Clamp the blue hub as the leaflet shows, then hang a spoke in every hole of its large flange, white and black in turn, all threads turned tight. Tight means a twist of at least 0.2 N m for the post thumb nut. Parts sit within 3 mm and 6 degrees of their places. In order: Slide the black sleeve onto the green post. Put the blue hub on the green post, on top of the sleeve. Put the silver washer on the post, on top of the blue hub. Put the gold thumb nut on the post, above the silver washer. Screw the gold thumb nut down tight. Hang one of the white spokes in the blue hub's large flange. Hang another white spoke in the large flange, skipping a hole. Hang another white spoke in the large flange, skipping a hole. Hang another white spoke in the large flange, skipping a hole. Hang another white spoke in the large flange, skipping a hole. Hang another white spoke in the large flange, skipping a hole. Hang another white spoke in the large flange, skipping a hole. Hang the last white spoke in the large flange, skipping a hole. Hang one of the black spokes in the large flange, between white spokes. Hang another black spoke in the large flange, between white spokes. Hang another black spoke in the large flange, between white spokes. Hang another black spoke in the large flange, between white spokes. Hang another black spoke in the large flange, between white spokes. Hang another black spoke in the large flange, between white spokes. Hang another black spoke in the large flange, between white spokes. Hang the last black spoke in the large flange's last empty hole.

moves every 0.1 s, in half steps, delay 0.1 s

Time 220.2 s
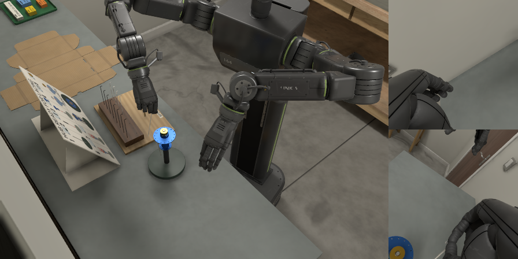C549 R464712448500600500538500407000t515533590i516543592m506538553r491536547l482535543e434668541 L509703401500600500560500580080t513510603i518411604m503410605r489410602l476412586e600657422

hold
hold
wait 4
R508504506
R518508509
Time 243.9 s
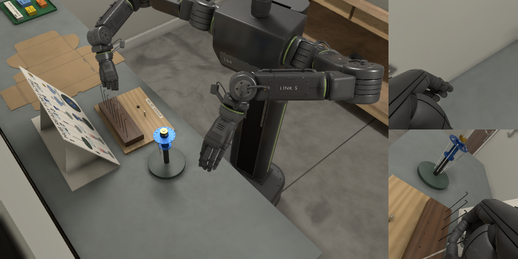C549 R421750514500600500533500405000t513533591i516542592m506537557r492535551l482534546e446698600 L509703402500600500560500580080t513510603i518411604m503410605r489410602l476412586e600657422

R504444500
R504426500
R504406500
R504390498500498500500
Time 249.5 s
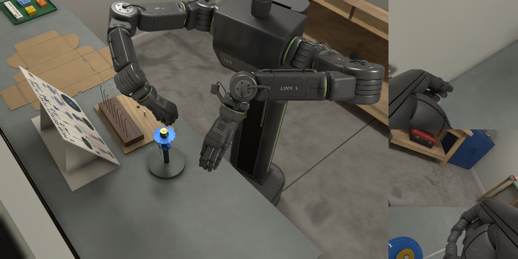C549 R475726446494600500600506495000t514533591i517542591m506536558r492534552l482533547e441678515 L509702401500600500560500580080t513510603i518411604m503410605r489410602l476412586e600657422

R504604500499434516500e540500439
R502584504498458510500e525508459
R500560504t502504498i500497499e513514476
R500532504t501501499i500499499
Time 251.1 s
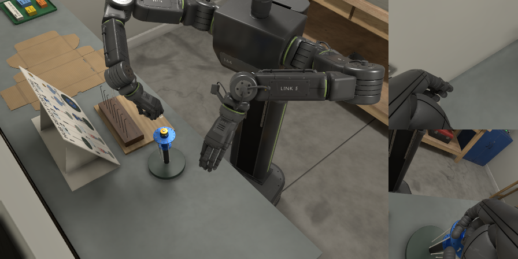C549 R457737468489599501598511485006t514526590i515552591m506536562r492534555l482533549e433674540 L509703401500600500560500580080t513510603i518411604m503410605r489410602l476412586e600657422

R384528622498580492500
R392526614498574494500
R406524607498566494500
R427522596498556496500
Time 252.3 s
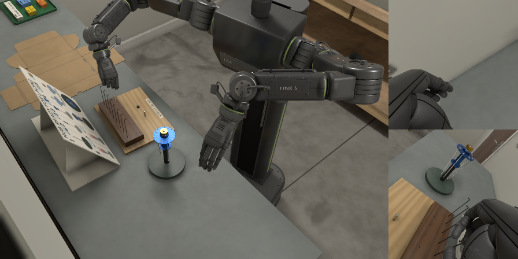C549 R420748516500600501541501409006t514526590i515552591m506536562r492533555l482533550e446699599 L509702402500600500560500580080t513510603i518411604m503410605r489410602l476412586e600658422

R491504520500510500500
hold
R502498500
hold
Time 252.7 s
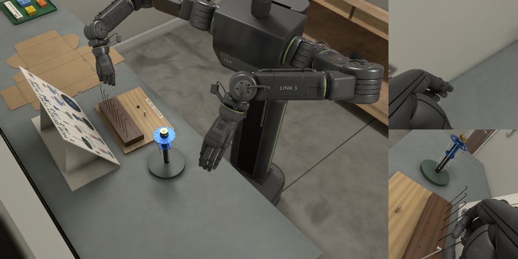C549 R417749521500600500533500405006t514526590i515552591m506536562r492533555l482533550e449701603 L509702402500600500560500580080t513510603i518411604m503410605r489410602l476412586e600658422

hold
R504514500
R504530498
R504536498
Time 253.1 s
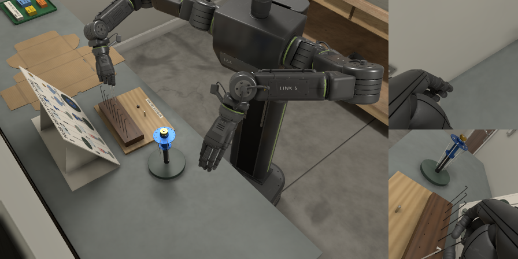C549 R417750521500600500533500406006t514526590i515552591m506536562r492533555l482533550e448701602 L509702402500600500560500580080t513510603i518411604m503410605r489410602l476412586e600658422

R504530498
R504518500
hold
hold
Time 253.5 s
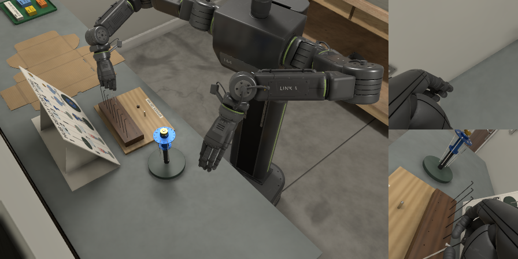C549 R417755520500600501533500406006t514526590i515552591m506536562r492533555l482533550e448700602 L509703401500600500560500580080t513510603i518411604m503410605r489410602l476412586e600658422

hold
Rt500503500i500498500
Rt500505500i500495500
hold
Rt500503500i500495500
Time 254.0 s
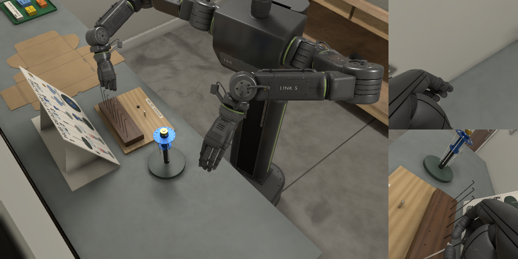C549 R417755520500600500533500406001t514529591i515549592m506536562r492533555l482533550e448700602 L509703401500600500560500580080t513510603i518411604m503410605r489410602l476412586e600658422

Rt500503500i500495500
Ri500495500
Rt500503500i500496500
Rt500504500
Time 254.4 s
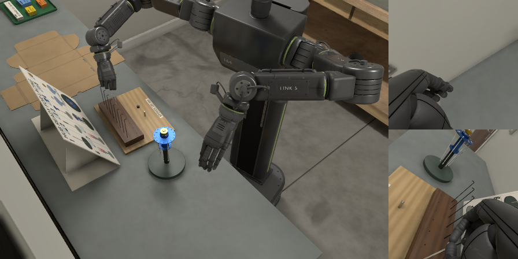C549 R417755520500600500533500406000t514532591i516544592m506536562r492533555l482533550e448700602 L509703402500600500560500580080t513510603i518411604m503410605r489410602l476412586e600658422

Rt500504500
Rt501502498i501496497
Rt501505496i501493495m500500498r500500498l500500498
Rt501507494i502490493m500500497l501500498
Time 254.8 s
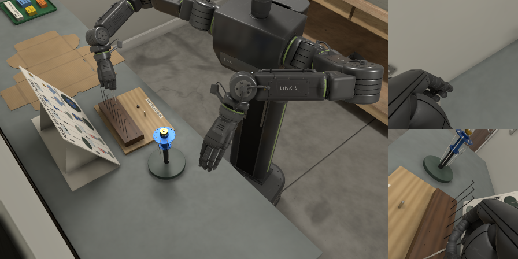C549 R417755520500600500533500406000t514533591i516543592m506536562r492533555l482533550e448700602 L509703402500600500560500580080t513510603i518411604m503410605r489410602l476412586e600658422

Ri502491494r500500497
Rt502508495m500500497l501500498
Rr500500498
R502490500m500500497r500500498l500500498
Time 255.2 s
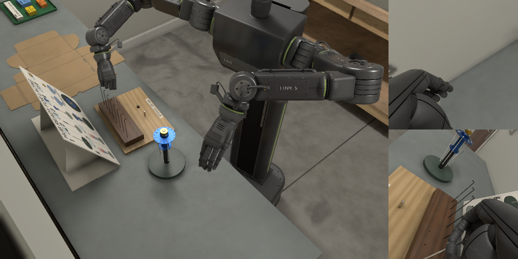C549 R417755520500600501533500406000t514533590i516543592m506536558r492533552l483533547e448700602 L509703402500600500560500580080t513510603i518411604m503410605r489410602l476412586e600658422

R500480498
R500472498m500500497r500500498l500500498
R502470500
R502478500
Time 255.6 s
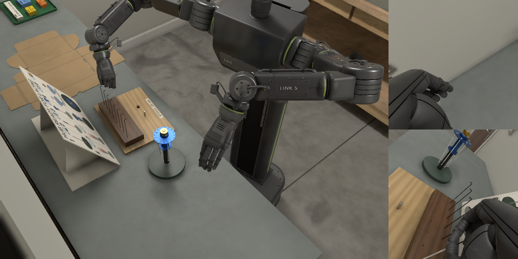C549 R417752520500600501533500406000t514533590i516543592m506536555r492533550l482533545e448700602 L509703402500600500560500580080t513510603i518411604m503410605r489410602l476412586e600658422

Rm500501499r500501498l500501499
R502494500
hold
hold
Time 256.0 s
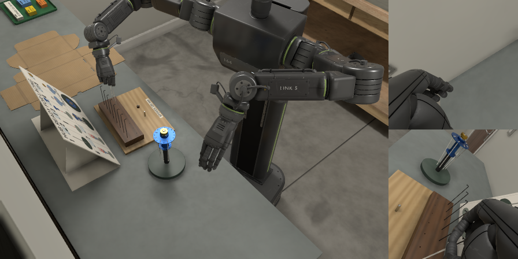C549 R417750520500600501533500406000t514533590i516543592m506537553r492534548l482534544e448700602 L509703402500600500560500580080t513510603i518411604m503410605r489410602l476412586e600658422

hold
R504498500m500501499r499501499l500501499
R506498498
hold
R504498498
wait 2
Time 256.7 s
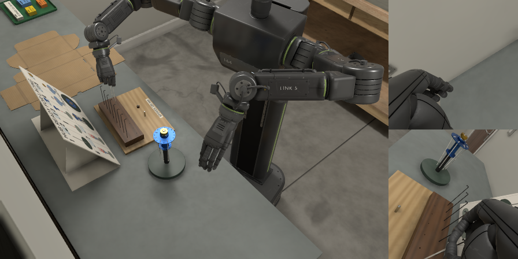C549 R417750520500600501533500406000t514533590i516543592m506538553r491535547l482535543e448700602 L509703402500600500560500580080t513510603i518411604m503410605r489410602l476412586e600658422

R502480500
R502460500
R504438500
R504422500
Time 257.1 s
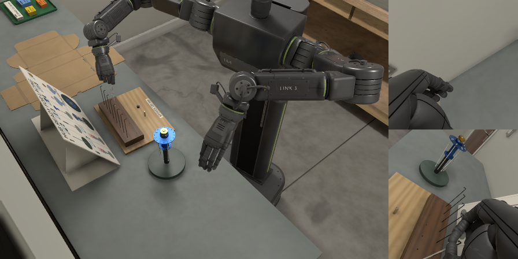C549 R417745520500600500533500406000t514533590i516542592m506538553r491535547l482535543e448700602 L509703402500600500560500580080t513510603i518411604m503410605r489410602l476412586e600658422

R504400500
R506384496500498500500
R517382479500492500500
R532392455500484500500
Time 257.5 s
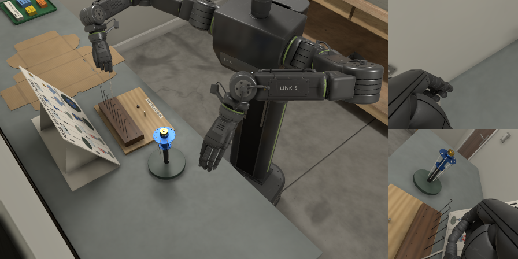C549 R418727519500600500534500406000t514533590i516542592m506538553r491535547l482535543e447698601 L509702402500600500560500580080t513510603i518411604m503410605r489410602l476412586e600658422

R549418426500474500500
R561444404500466498500
R570462390500462498500
R574470386500460498500e455438404
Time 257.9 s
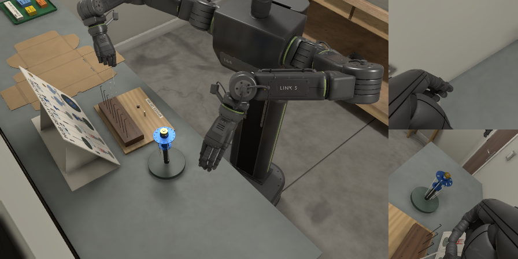C549 R426716504500600501550501413000t514533590i516542592m506538553r491535547l482535543e439690589 L509703401500600500560500580080t513510603i518411604m503410605r489410602l476412586e600658422

R580472389500460500500e461438401
R584472395498460500500e469440399
R593472403498460500500e477444399
R599472407498458500500
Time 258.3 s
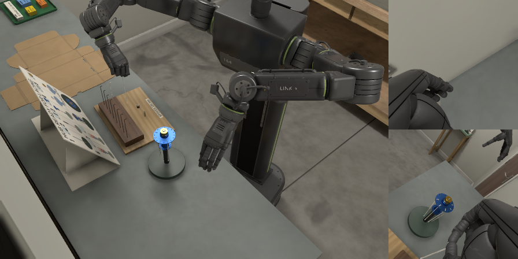C549 R438712488500600501567501425000t514533590i516542592m506538553r491535547l482535543e434682577 L509703401500600500560500580080t513510603i518411604m503410605r489410602l476412586e600657422

R603472412498458500500
R605474414498460498500
R607474414498460498500e504462382
R607474414498460498500e512462376
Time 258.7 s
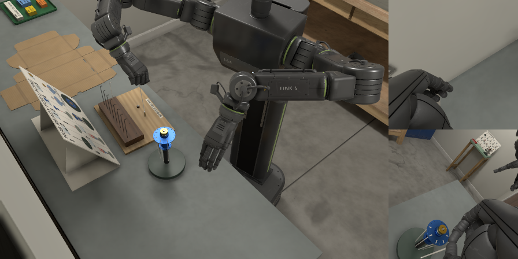C549 R457707471500600501584501446000t514533590i516542592m506538553r491535547l482535543e432673554 L509703401500600500560500580080t513510603i518411604m503410605r489410602l476412586e600657422

R607476414498458500500e520468373
R603484414498460500500e529476369
R591508419498464500500e530492377
R577530429498470498500e530506393
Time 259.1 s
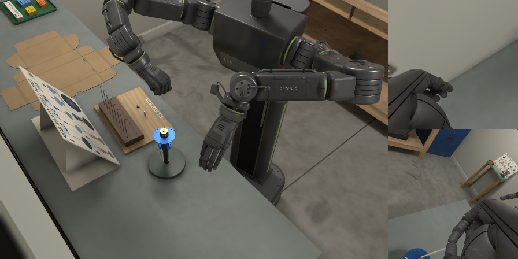C549 R474704456499600501594501467000t514533590i516542592m506538553r491535547l482535543e436668533 L509703401500600500560500580080t513510603i518411604m503410605r489410602l476412586e600657422

R550546452498478498500
R527548473
R510534492
hold
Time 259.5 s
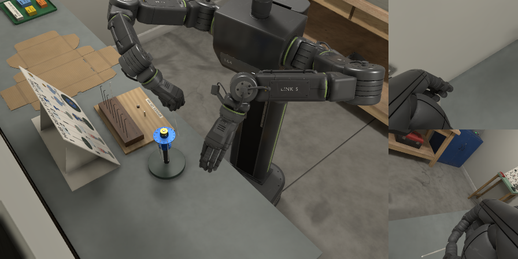C549 R480712449500600501597500476000t514533590i516542592m506538553r491535547l482535543e438671523 L510703401500600500560500580080t513510603i518411604m503410605r489410602l476412586e600657422

hold
R500500502
hold
hold
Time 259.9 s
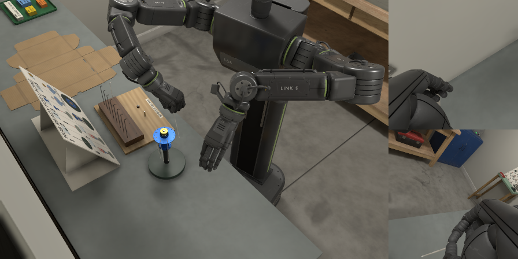C549 R480712449500600500597500476000t514533590i516542592m506538553r491535547l482535543e438671523 L510703401500600500560500580080t513510603i518411604m503410605r489410602l476412586e600657422

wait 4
R500500504
hold
hold
hold
R494502510
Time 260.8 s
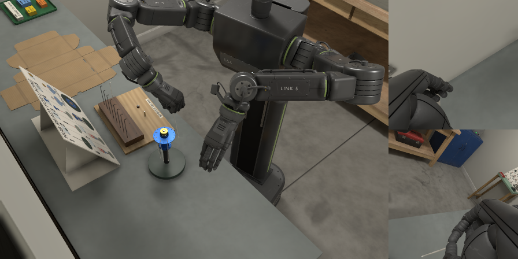C549 R480712449500600500597500476000t514533590i516542592m506538553r491535547l482535543e438671524 L509703401500600500560500580080t513510603i518411604m503410605r489410602l476412586e600657422

R485506516
R477510521
R473514523
R477516519
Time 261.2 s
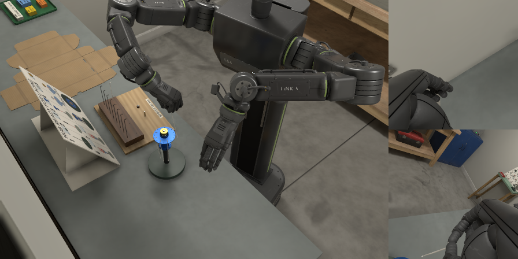C549 R478714451500600500597500476000t514533590i516542591m506538553r491535547l482535543e436673527 L510703401500600500560500580080t513510603i518411604m503410605r489410602l476412586e600657422

R486516514
R494514506
R500512502
R506508498e504496490
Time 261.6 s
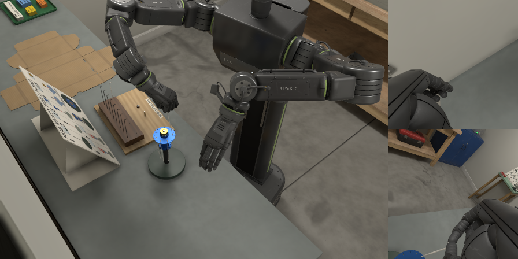C549 R475716453500600500597500476000t514533590i516542591m506538553r491535547l482535543e436674528 L509703401500600500560500580080t513510603i518411604m503410605r489410602l476412586e600657422

R510506496
R514502494
R514500492
R512500494
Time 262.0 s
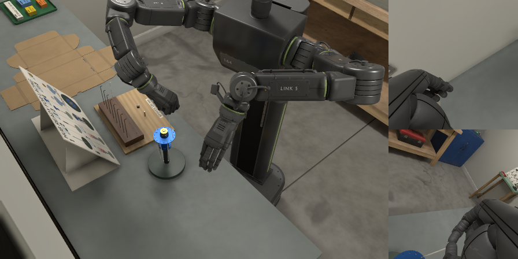C549 R476718452500600500597500476000t514533590i516542592m506538553r491535547l482535543e436673527 L509703401500600500560500580080t513510603i518411604m503410605r489410602l476412586e600657422

hold
hold
hold
hold
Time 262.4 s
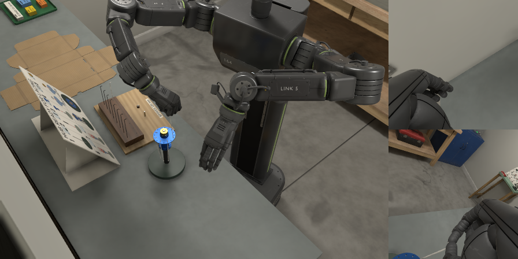C549 R477718452500600500597500476000t514533590i516542592m506538553r491535547l482535543e436673526 L509703401500600500560500580080t513510603i518411604m503410605r489410602l476412586e600657422

R504518500500484506500t503515491i503487491m500499501r500501500
R506536498502464512500t505522484i505481484l500500501
R510548498501436520500t505523482i505480482e526506437
R512550498499416526500t505524481l501500500e543480425
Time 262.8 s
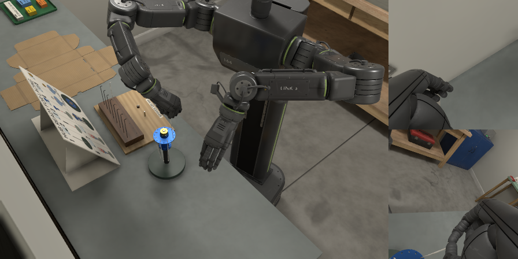C549 R478723451495600500600505494000t514533591i516542592m506537553r491536547l481535543e438675521 L509702401500600500560500580080t513510603i518411604m503410605r489410602l476412586e600657422

R512548498495402528500m500501499l500500499e555458426
R508548500493396528500e558452434
R506548502489392522500e558456440
R504552504489392518500t505521483i505481484e552468448
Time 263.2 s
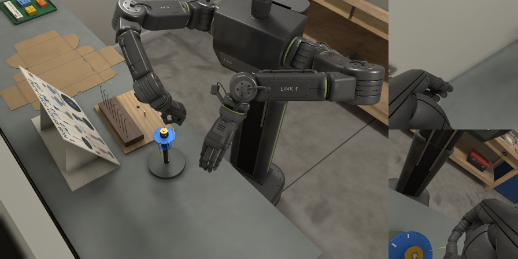C549 R479731450482598489585521549000t514534591i516542592m506538553r491536547l481535543e447668510 L510703401500600500560500580080t513510603i518411604m503410605r489410602l476412586e600657422

R502560504490398512500t504518486i504483487m500499501l501500501e546476456
R500568504492412510500t503516489i503486490r500500501e533494463
R500564504494440506500t503513491i502489492m500499502l501499501e519508475
R500552504t502509494i501493495e509518482
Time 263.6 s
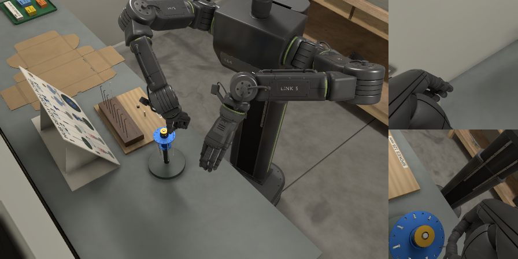C549 R479742450486596475547528583000t514534591i516542592m506537554r491536548l482535544e453666504 L510703401500600500560500580080t513510603i518411604m503410605r489410602l476412586e600657422

R500532504t500503498i500497498m500501500l499500500
R500512502t499500500i499500500m500501499r500500499l500501499
Rt500499500i499501500
R502492502t500498500i500502501
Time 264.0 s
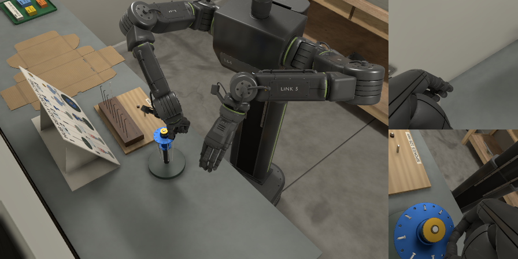C549 R479746450487596474543529585000t514533591i516543592m506538554r491536548l481535543e453667503 L509703401500600500560500580080t513510603i518411604m503410605r489410602l476412586e600657422

R500468504500502500500t500497500i499503500
R492446514500510500500t500494500i499508500m500499501r500500501l500499501
R462442545502538498500t501494500i499509500m500499504r500500503l500498502e468468557
R429456580506570494500t500496500i499506500m500499506r500499503l500498505e445472594
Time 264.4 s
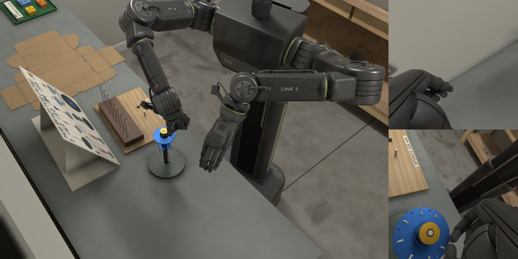C549 R477739452485596475549529582004t514528591i515550592m506537555r492536549l482534544e451664507 L510703401500600500560500580080t513510603i518411604m503410605r489410602l476412586e600657422

R398480603508596490500t500499500m499499506r500498505l500500503e428488624
R380502610510608488500m499500505r500499504l501500502e425508637
R370516608508612486500r500499504l501500501e425536649
R366522605506612486500r500500502l500500501e433554656
